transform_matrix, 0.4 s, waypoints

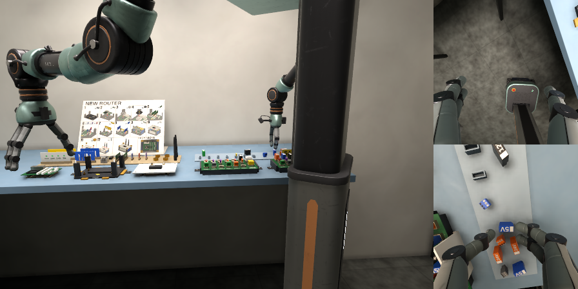R 180 -613 57, 1 0 -100, 42 -91 1, 34, tips 0 -26 145, 12 25 147, -12 25 146. L 545 237 156, 0 0 -100, 0 -100 0, 126, tips 0 75 145, 12 -74 147, -12 -74 147. Base. Camera -186 606 334, 48 -85 -21, -87 -49 -1
right matrix: 0.906 0.424 0.013 0.180 0.424 -0.906 -0.001 -0.613 0.011 0.006 -1.000 0.057; gripper: 0.034; thumb: 0.000 -0.026 0.145; index: 0.012 0.025 0.147; middle: -0.012 0.025 0.146
left matrix: 1.000 0.000 -0.002 0.545 0.000 -1.000 0.002 0.237 -0.002 -0.002 -1.000 0.156; gripper: 0.126; thumb: 0.000 0.075 0.145; index: 0.012 -0.074 0.147; middle: -0.012 -0.074 0.147
base: 0.000 0.000 0.000

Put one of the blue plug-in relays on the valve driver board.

right matrix: 0.925 0.380 0.013 0.179 0.381 -0.925 -0.003 -0.614 0.011 0.007 -1.000 0.040; thumb: 0.000 -0.027 0.145; index: 0.012 0.024 0.147; middle: -0.012 0.024 0.146
left matrix: 1.000 0.000 -0.003 0.545 0.000 -1.000 0.001 0.237 -0.003 -0.001 -1.000 0.155
